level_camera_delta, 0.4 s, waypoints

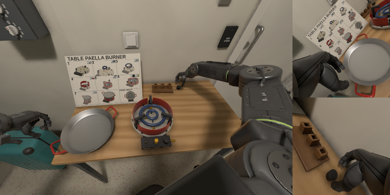R 239 508 633, 0 100 0, -35 0 94, 46, tips 12 10 104, 20 69 105, 5 69 105, -8 34 56, -17 33 50. L -385 386 209, 0 100 0, -14 0 -99, 29, tips 10 -19 104, 18 -60 106, 3 -60 105, -8 -34 55, -18 -33 50. Base. Head -26 46. Camera 557, 0 72 70, 100 0 0

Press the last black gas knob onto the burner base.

R499529500500499500501t500500500i500500500r500500500l500500500 L500500500500500500499t500500500m500500500r500500500l501500499 B500500500 E500500
